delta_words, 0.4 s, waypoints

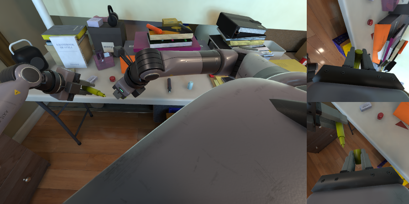R -121 339 361, -53 77 35, 55 0 83, 22. L -251 352 398, 33 71 61, 34 -70 63, 22. Camera 488, 0 73 68, 100 0 0

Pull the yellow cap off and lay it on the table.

R right 53 down 34 away 79 cw 28 close 22 L right 0 tipaway 0 close 22
